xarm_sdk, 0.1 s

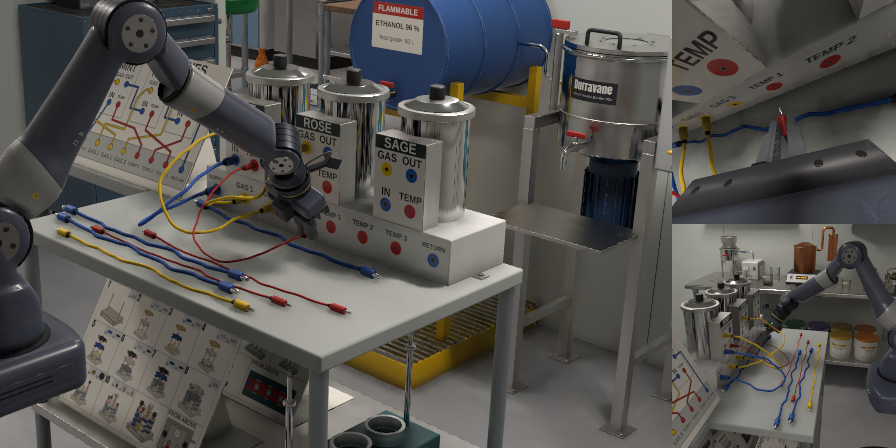R 650 -89 50, 53 21 -82, -1 -97 -26, 11. Base. Camera -716 -1407 703, 70 64 -32, 68 -73 2
arm.set_servo_cartesian([649.5, -89.4, 49.9, -162.6, -30.7, -9.6])
arm.set_gripper_position(89)
base.move(0.0, 0.0, 0.0)

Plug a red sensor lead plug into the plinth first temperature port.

arm.set_servo_cartesian([672.4, -90.5, 51.3, -162.6, -30.8, -9.6])
arm.set_gripper_position(4)
base.move(0.1, 0.0, 0.0)
